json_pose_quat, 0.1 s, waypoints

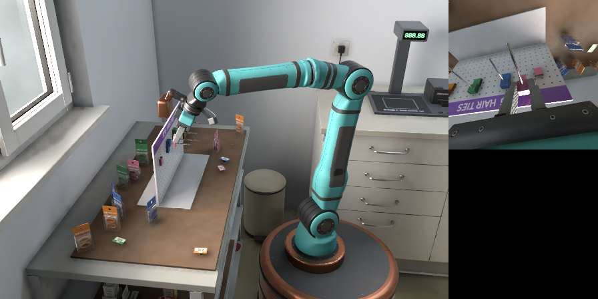R 570 234 1072, 46 0 -89, -10 99 -5, 21. Camera 76 1535 1768, 21 -85 -48, -97 -24 -1
{"arm": {"position": [0.570, 0.234, 1.072], "rotation": [0.234, -0.052, 0.971, -0.013], "gripper": 0.021}}

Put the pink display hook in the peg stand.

{"arm": {"position": [0.566, 0.271, 1.062], "rotation": [0.227, -0.047, 0.973, 0.009], "gripper": 0.000}}
